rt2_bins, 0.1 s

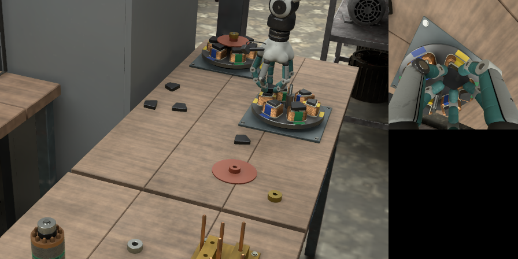R 508 -59 953, 3 0 -100, -33 -95 -1, 37, tips 0 -29 145, 27 -9 144, 16 21 145, -14 20 144, -24 -8 144. Base. Camera 219 1644 1707, 26 -84 -47, -94 -32 6

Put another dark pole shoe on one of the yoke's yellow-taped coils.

0 128 128 125 128 128 128 219 128 128 128 128 128 128 128 128 128 128 128 128 128 128 128 128 128 128
